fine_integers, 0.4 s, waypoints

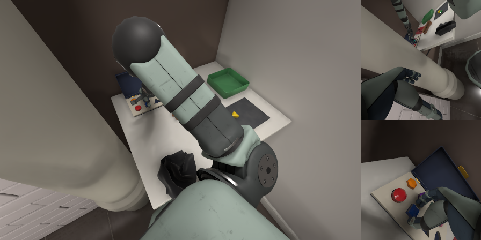R 566 -280 30, 0 0 -100, 97 -26 0, 34, tips 12 15 105, 19 61 105, 5 62 106, -8 34 52. L 270 329 164, 1 0 -100, -58 82 -1, 81, tips 13 10 103, 18 -89 104, 3 -90 105, -11 -90 102. Base. Head -46 54. Camera 104 -51 552, 41 -42 -81, -72 -70 0
56566,-28012,2974,-24891,-19086,10,3379,1214,1506,10489,1907,6103,10532,533,6188,10588,-846,3361,5209,26984,32915,16421,-9500,29893,-86,8060,1262,1032,10331,1773,-8902,10426,338,-8951,10525,-1055,-9012,10209,0,0,0,-7985,9477

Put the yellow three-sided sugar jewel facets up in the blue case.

56534,-27996,5921,-24892,-19084,19,3379,1214,1607,10489,2007,6203,10532,536,6174,10491,-845,3359,5533,26963,32913,16428,-9500,29889,-90,8060,1262,1029,10332,1773,-8900,10427,338,-8949,10526,-1055,-9013,10209,-19,-6,0,-7981,9478
